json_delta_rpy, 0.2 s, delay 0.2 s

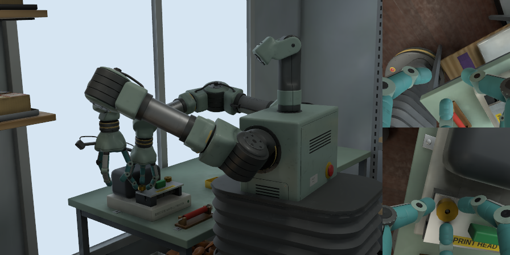R 571 10 111, 19 -9 -98, -34 -94 2, 32, tips 0 -24 146, 21 12 146, -21 12 147. L 506 213 196, 0 0 -100, 99 -10 0, 42, tips 0 29 147, 25 -14 147, -25 -14 147. Base. Camera -576 1279 658, 58 -79 -20, -81 -59 -3

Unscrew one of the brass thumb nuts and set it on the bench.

{"right": {"rotation": {"roll": 4.7, "pitch": -1.1, "yaw": -24.7}, "grip": 0.23}, "left": {"grip": 0.30}}
